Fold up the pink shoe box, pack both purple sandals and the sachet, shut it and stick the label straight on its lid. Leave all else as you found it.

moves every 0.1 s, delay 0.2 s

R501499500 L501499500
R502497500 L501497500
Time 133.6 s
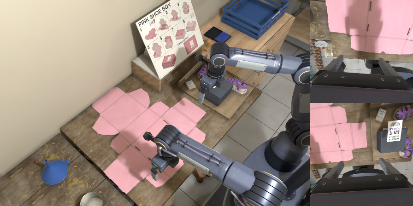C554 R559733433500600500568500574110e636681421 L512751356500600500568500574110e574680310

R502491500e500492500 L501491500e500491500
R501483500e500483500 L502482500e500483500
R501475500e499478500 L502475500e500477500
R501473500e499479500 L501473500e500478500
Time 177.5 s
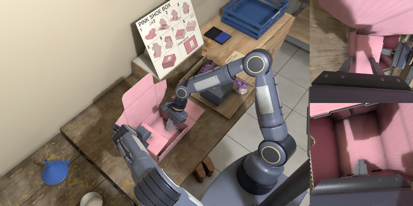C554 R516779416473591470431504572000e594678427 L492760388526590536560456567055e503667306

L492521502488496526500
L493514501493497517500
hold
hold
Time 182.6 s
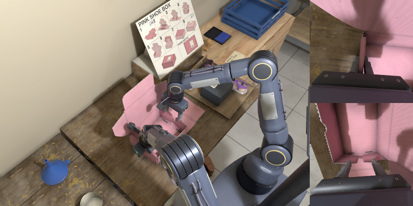C554 R521760424499600501423499564062e591667411 L485777389476595520564500576014e519664327

L499501497500499500493
L499501497500499500493
L499500497500500500486
hold
hold
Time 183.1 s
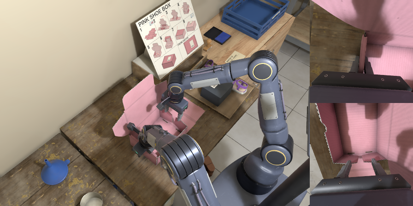C554 R521760424499600501423498564062e591667411 L485777388476595520564500577014e519664327

hold
hold
hold
L500502499
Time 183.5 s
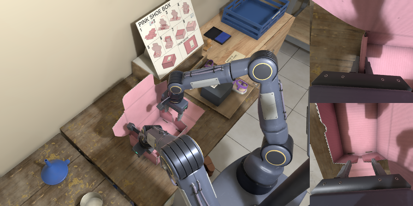C554 R521760424499600501423498564062e591667411 L485777388476595520564500577009e519664327

L500505499
L500509499
L500514499
L500516498
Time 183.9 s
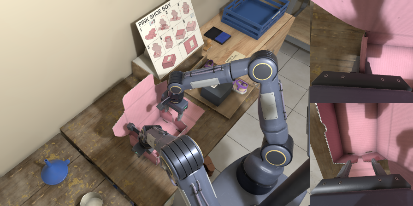C554 R521760424499600501423498564062e591667411 L485777388477595520565500576009e519664327

L500516498
L500516498
hold
hold
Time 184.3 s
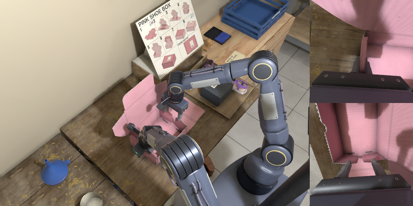C554 R521760424499600501423498564062e591667411 L485778388476595520565500576009e518664328

hold
hold
hold
R502507499500500500497 L500515498500499500508
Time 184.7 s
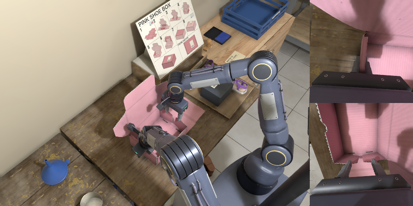C554 R521760423500600501423499564061e591668411 L485778388476595520565500576009e518664328

hold
hold
R501506499500499499497 L500514499500499500508
L499511499501500502500
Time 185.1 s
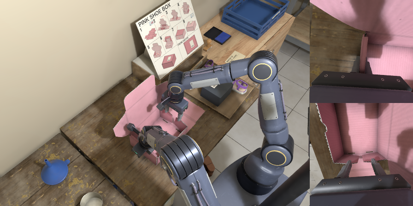C554 R522761423499600500423499564057e591668412 L485778388477595520564500576010e518664328

R501505499500500500497
hold
hold
hold
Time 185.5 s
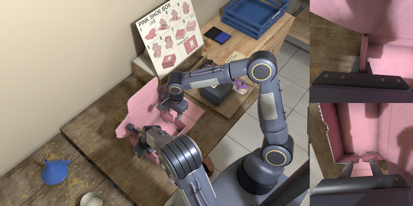C554 R522761423500600501423500564050e591668412 L485779388478596519564500577010e518665328

hold
hold
R501505499500500500497
R501506499
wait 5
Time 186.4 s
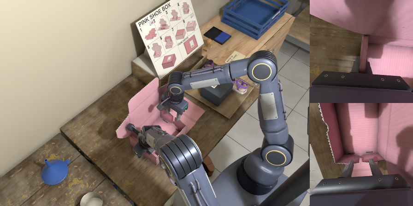C554 R522761423499600501423499564046e591668412 L485779388478596519564500577010e518665328

L499507499501500502490
R503502499499501499500 L499503499
R509489502499509499500 L499502499
R516475505500519500500
R520473508500527501500
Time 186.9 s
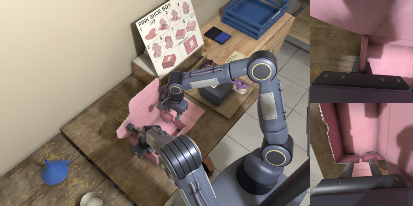C554 R522761424500600500424500565047e591668412 L485779388478596519564500576010e518665328

R522482512500532500460 L498502499
R521492515500535499460 L495502495
R519496516500535500460 L491502490
R517498516500534500500 L488502487
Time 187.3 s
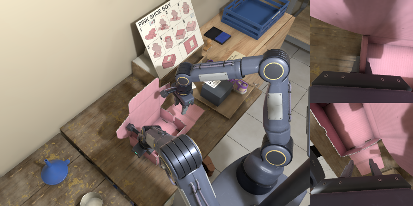C554 R530752428500600500456500590047e599663408 L485779388478596519564500577009e518665328

R517500518500534500500 L487502486
R516503519500535500467 L488502488
R516506520501535499500 L490502489
R515512522503535498500 L492502491
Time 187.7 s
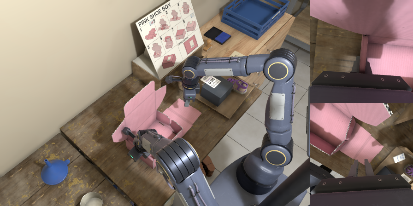C554 R537752436500600500504500600011e603662407 L481779383478596519564500577009e516664325

R514520523505533498500 L494502493
R512530522506529497500 L495502495
R510535519506523497500 L496502496
R506534510504513498500
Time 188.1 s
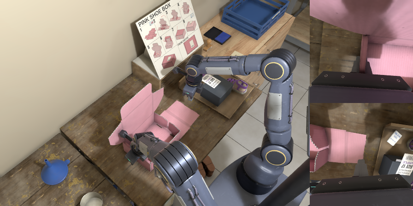C554 R543758445503600504551495586000e602662407 L478779380478596519564500577009e515664322

R503529504502506499500
R501520500
R501511499
R501505499
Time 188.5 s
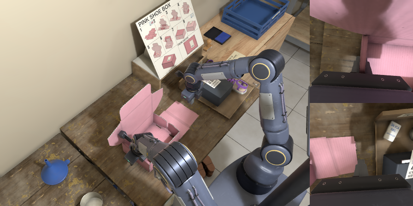C554 R545772449507599508565490575000e594666410 L478779379478596518564500577009e514664322

hold
hold
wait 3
R499499499
hold
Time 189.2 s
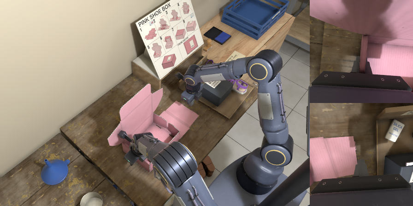C554 R545774449507599508565490575000e593667411 L478779379478596518564500577009e514664322

hold
hold
R498510502500499500500
R496520504501498500500
R497520503
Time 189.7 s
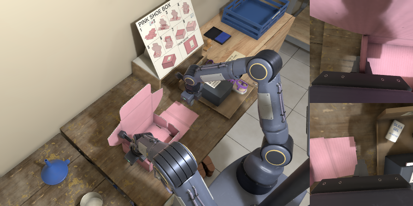C554 R545774449507599508565490575000e593667411 L478779379478596518564500577009e514664322

R498512500
R498505496500500500500
R496501493
R496497493499500501500
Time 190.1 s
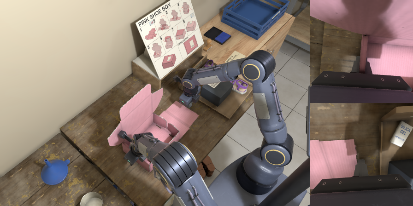C554 R544781451507599509564489576000e588670413 L478779379478596518564500577009e514664322

R497491494496500503500
R497484495490500508500
R495479493484500514500 L500502500502500502500
R492476489478500519500
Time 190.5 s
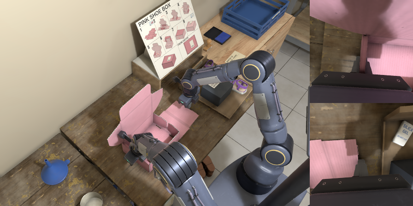C554 R543780449506600507564491577000e589669413 L477779379478596518564500577009e514664322

R489475486475500521500
R487478484476499520500
R486484483480499518500
R487497483488500511500
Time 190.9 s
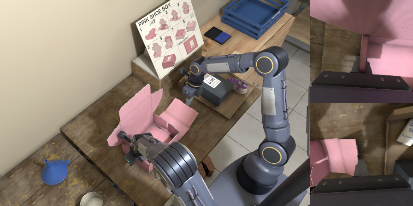C554 R541771447483596480562526574000e602670420 L477779379477596518564501577009e514664322

R486510482495500505500
R477513471
R472504466
R475489468
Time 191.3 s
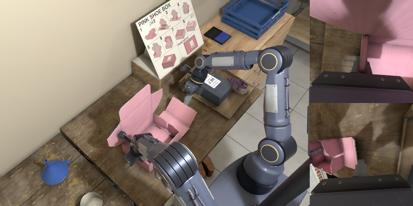C554 R536769441468587463556549567000e606673425 L477779379478596518564500577009e514664322

R480484472499499500540
R486479482500500500540
R488481485500500500540
R488486484499500500540
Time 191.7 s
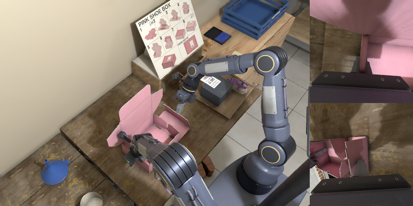C554 R526767430468587462556549567000e602671422 L477779378478596518564501577009e514664321

R486490482499500501540
R483495479500500501539
R481499477
R479498474499500501500
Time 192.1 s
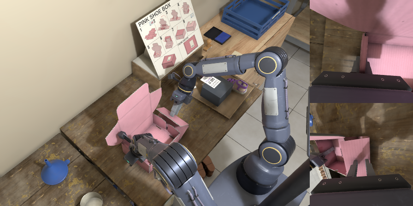C554 R521761423468587462556550567030e601669418 L477779379478596518564500577009e514664321

R478495472498500502500
R485497481502500500500
R492502490510500498495
R497510498520501495500
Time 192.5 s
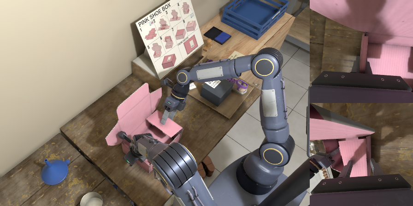C554 R513759413467586461555551566055e596669416 L477779379478596518564500577009e514664321

R498516502527502493485
R498521506529503492500 L500502502
R497522508527504493500
R499515506517503495500
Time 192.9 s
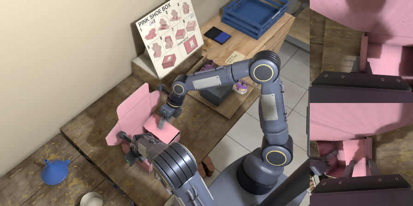C554 R510762411472595483559531575041e591665407 L477779379478596518564500577009e514664321

R500505503507501498500
hold
hold
hold
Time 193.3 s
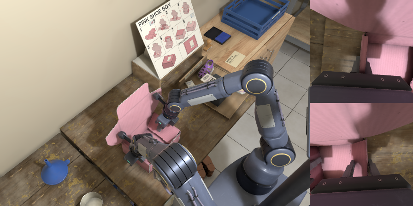C554 R509768413479597509563507578040e583664396 L477779379478596518564500577009e514664322

R499511504506500501490
R498521508511500501480
R500520508509500502500
R503513509
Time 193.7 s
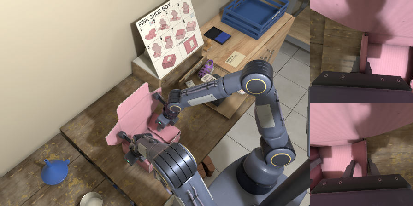C554 R509770414478597512562505578040e582664395 L477779379478596518564500577009e514664322

R504508508
R503506505501500500490
R502502502501500500479
hold
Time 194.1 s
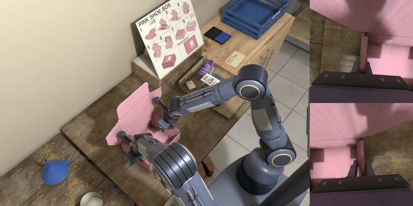C554 R509776417476595519562500578021e577665392 L477779379478596519564500577009e514664322

hold
hold
R500505499
R500510499
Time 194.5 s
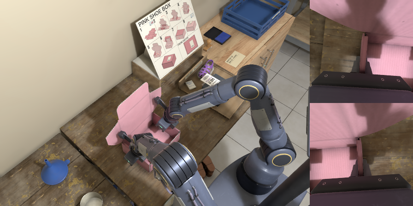C554 R509776418476595520563500578009e577665392 L477779379478596518564500577009e514664322

R500515499 L500506500
R501519499 L500509500
R501519499
hold
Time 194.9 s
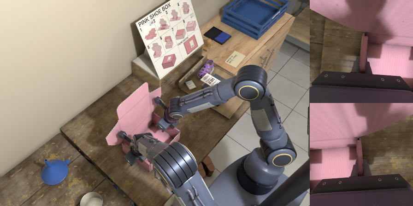C554 R509777418476595520563500577009e576666392 L477779379478596518564500577009e514664322

hold
R501516498499499499508 L500509500502500502508
hold
hold
hold
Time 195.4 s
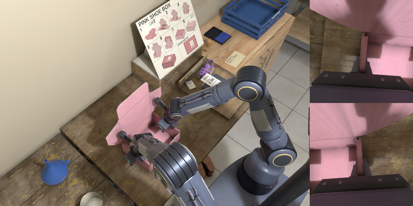C554 R509778418476595521563500577009e576666392 L477779379478596518564500577009e514664322

R500514499
R500512499500498501508
hold
hold
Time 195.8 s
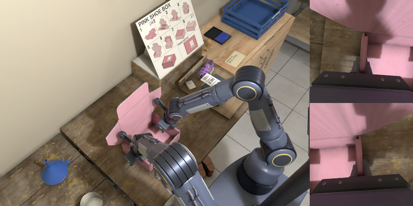C554 R509779418477595519564499577010e575667392 L477779379478596519564500577010e514664322

hold
R500512500501499501500
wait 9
R499504500501499501520 L500503500501501502520
R499498500 L500497500
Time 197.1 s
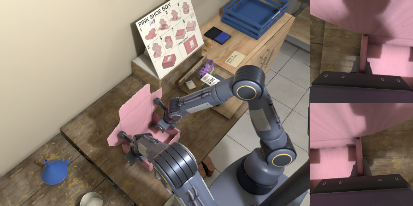C554 R509779418477596519563500578010e575667393 L477779379477596519564500577010e514664322

R499493500 L500493500
R501487499 L500487500502500502500
R505468495 L505472496
R510450492501500501495 L510457492
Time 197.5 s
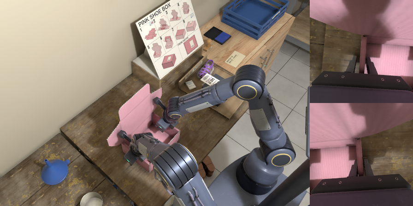C554 R509777418477596519563499578024e576666393 L477777379477595519564500577030e515664321

R518441496500503500500 L510449487500500500500
R526447506499507499500 L506451483498500498500
R534463522499514497500 L496459475496500495500
R542480536498519496500 L487467467494500493500
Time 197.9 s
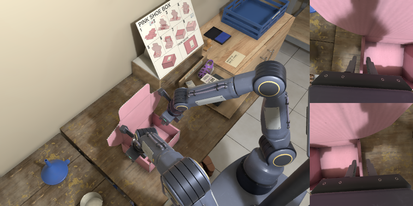C554 R514757416477595520565500576028e589659390 L480760375476595520564500577030e520658308

R545492545498523495500 L478475460492499491500
R544498549497524495500 L475482458492500490500
R540501552498525495500 L475487460492500491500
R536503553498524495500 L478489466493500492500
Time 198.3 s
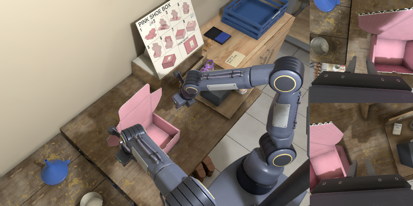C554 R531749431488597522583497556024e602656392 L474747361486598511564500577030e521657296

R533504555498524495500 L483491473494499494500
R531505555498524495500 L488493480496499495500
R530505555498524495500 L492496487497500497500
R531505555498524495500 L495497491498500498500
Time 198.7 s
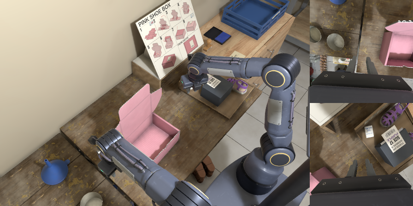C554 R545750454502598520597493524024e600658397 L465742348497600503563500577030e519658294

R530505554498524495500 L498499496
R531504556498524495500
R529504554498524496500 L501500499
R530505554499524496500
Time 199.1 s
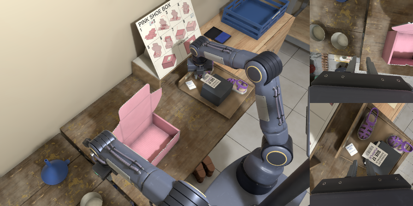C554 R557752477516598513598486490024e591665408 L463741345500600500563500577030e518658294

R526505547499521496500
R524503542499518496500
R519502534499515497500
R514501525499511498500
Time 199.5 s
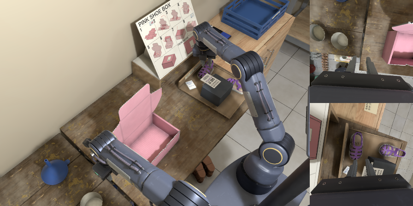C554 R568754499525597504589479459024e584680423 L463741345500600500563500578030e518658294

R509501516500507499500
R506501509500504499500
R503500504
hold
